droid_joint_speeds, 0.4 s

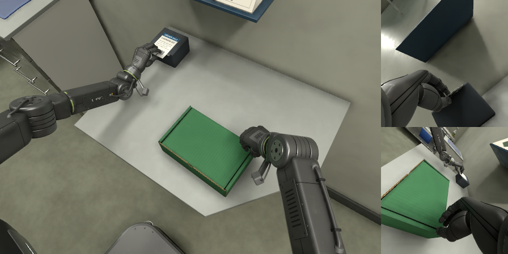R joints 71 36 -80 77 93 -54 -42, 590 -112 118, 7 -6 -100, 27 96 -4, 9, tips 13 29 105, 17 50 105, 4 50 105, -10 51 102, -23 52 92. L joints 47 35 -71 39 -93 -40 167, 720 388 75, 86 10 -50, -49 -6 -87, 1, tips 13 -36 104, 18 -49 105, 3 -49 106, -11 -47 102, -23 -44 92. Torso joints 776. Base. Camera 329 -186 751, 30 35 -89, 65 -76 -8

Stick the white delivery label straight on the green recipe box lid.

[0.00, 0.00, 0.00, 0.00, 0.00, 0.00, 0.00, 0.89, 0.000, 0.000, 0.000, 0.000, 0.000, 0.000, 0.000, 0.000, 0.000, 0.000, 0.000, 0.000, 0.000, 0.000, 0.000, -0.02, 0.09, 0.07, 0.19, 0.09, 0.05, -0.16, 1.00, 0.001, -0.013, -0.006, -0.001, 0.008, -0.002, 0.002, 0.005, 0.001, 0.000, 0.000, 0.000, 0.000, 0.000, 0.000, 0.000, 0.000, 0.000, 0.000]
